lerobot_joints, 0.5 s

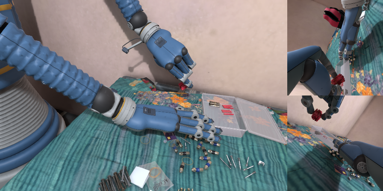R joints 83 -3 33 51 4 21 -43, 915 43 424, 33 13 -94, 87 34 35, 46, tips 92 165 118, 47 230 150, 8 245 163, -31 231 155. L joints 111 -10 -12 85 -28 41 -17, 908 244 582, 60 27 -76, -59 78 -19, 13, tips 27 -48 198, 29 -102 200, 11 -72 101, -19 -69 90. Torso joints 12. Camera 993 -451 962, -30 78 -56, 93 37 2
{"right_j1.pos": 83.1, "right_j2.pos": -3.2, "right_j3.pos": 33.3, "right_j4.pos": 51.0, "right_j5.pos": 3.7, "right_j6.pos": 21.0, "right_j7.pos": -43.1, "right_grip.pos": 30, "right_thumb_x.pos": 92.3, "right_thumb_y.pos": 165.3, "right_thumb_z.pos": 118.4, "right_index_x.pos": 46.8, "right_index_y.pos": 230.2, "right_index_z.pos": 149.7, "right_middle_x.pos": 7.8, "right_middle_y.pos": 244.8, "right_middle_z.pos": 162.7, "right_ring_x.pos": -30.6, "right_ring_y.pos": 231.3, "right_ring_z.pos": 155.2, "left_j1.pos": 110.9, "left_j2.pos": -9.6, "left_j3.pos": -12.2, "left_j4.pos": 85.1, "left_j5.pos": -27.7, "left_j6.pos": 41.2, "left_j7.pos": -17.2, "left_grip.pos": 9, "left_thumb_x.pos": 27.0, "left_thumb_y.pos": -47.5, "left_thumb_z.pos": 197.8, "left_index_x.pos": 28.8, "left_index_y.pos": -101.7, "left_index_z.pos": 200.1, "left_middle_x.pos": 11.0, "left_middle_y.pos": -72.0, "left_middle_z.pos": 101.2, "left_ring_x.pos": -18.6, "left_ring_y.pos": -69.3, "left_ring_z.pos": 89.6, "t1.pos": 12.0}

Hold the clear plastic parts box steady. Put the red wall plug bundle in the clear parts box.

{"right_j1.pos": 83.2, "right_j2.pos": -3.5, "right_j3.pos": 32.8, "right_j4.pos": 50.8, "right_j5.pos": 4.7, "right_j6.pos": 20.7, "right_j7.pos": -43.4, "right_grip.pos": 30, "right_thumb_x.pos": 92.7, "right_thumb_y.pos": 165.6, "right_thumb_z.pos": 118.4, "right_index_x.pos": 46.8, "right_index_y.pos": 228.3, "right_index_z.pos": 154.0, "right_middle_x.pos": 7.7, "right_middle_y.pos": 244.9, "right_middle_z.pos": 162.5, "right_ring_x.pos": -31.1, "right_ring_y.pos": 231.6, "right_ring_z.pos": 155.0, "left_j1.pos": 100.3, "left_j2.pos": -8.2, "left_j3.pos": -16.8, "left_j4.pos": 53.5, "left_j5.pos": -65.7, "left_j6.pos": 26.4, "left_j7.pos": 9.0, "left_grip.pos": 0, "left_thumb_x.pos": 28.5, "left_thumb_y.pos": -60.3, "left_thumb_z.pos": 194.8, "left_index_x.pos": 30.4, "left_index_y.pos": -89.7, "left_index_z.pos": 197.1, "left_middle_x.pos": 11.0, "left_middle_y.pos": -71.6, "left_middle_z.pos": 100.7, "left_ring_x.pos": -18.6, "left_ring_y.pos": -68.6, "left_ring_z.pos": 89.9, "t1.pos": 12.7}
